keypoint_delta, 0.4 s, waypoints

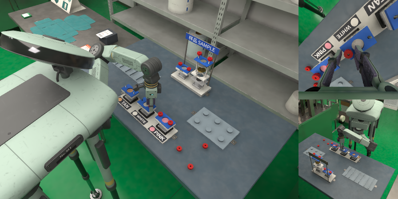R 8 802 710, 0 100 0, -4 0 100, 36. Base. Camera 899, 0 73 68, 100 0 0

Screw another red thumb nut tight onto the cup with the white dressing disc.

R511460485511500496488500503 B500500500
